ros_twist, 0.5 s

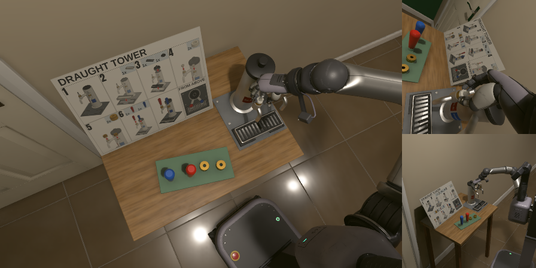R 498 -100 1027, 0 0 -100, 87 49 0, 14, tips 13 26 104, 20 52 105, 6 53 106, -8 36 47. Base. Camera 371 255 1668, 21 -24 -95, -60 -80 7

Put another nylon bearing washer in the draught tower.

twist: {linear: {x: 0.000, y: 0.001, z: 0.059}, angular: {x: 0.00, y: 0.00, z: 0.00}}
gripper: {position: 0.035}
thumb: {thumb_x: 0.000, thumb_y: -0.023, thumb_z: 0.001}
index: {index_x: 0.000, index_y: 0.024, index_z: 0.000}
middle: {middle_x: 0.000, middle_y: 0.022, middle_z: 0.000}
ring: {ring_x: 0.000, ring_y: -0.001, ring_z: 0.007}
cmd_vel: {linear: {x: 0.000, y: 0.000}, angular: {z: 0.000}}
